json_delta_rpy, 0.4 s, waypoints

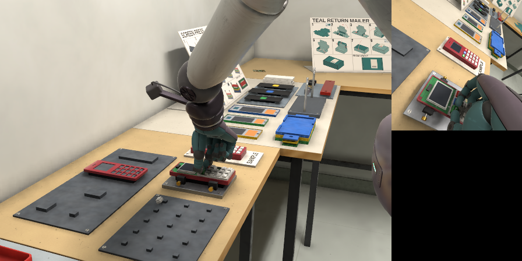R 469 -55 31, 7 7 -99, -4 -100 -8, 3, tips 18 33 107, 19 56 108, 6 45 63, -10 43 56, -22 41 51. Base. Camera 195 695 385, 35 -88 -31, -93 -37 1

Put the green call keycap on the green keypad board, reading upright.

{"arm": {"position": {"x": 1.4, "y": 1.3, "z": -1.6}, "rotation": {"roll": -4.7, "pitch": 3.6, "yaw": -0.1}, "grip": 0.00, "thumb": {"thumb_x": 0.3, "thumb_y": 4.6, "thumb_z": -2.6}, "index": {"index_x": 0.8, "index_y": -5.4, "index_z": -3.0}, "middle": {"middle_x": 0.0, "middle_y": -0.8, "middle_z": 0.7}, "ring": {"ring_x": -0.4, "ring_y": -0.4, "ring_z": 0.3}, "little": {"little_x": 0.4, "little_y": 0.0, "little_z": 0.1}}}
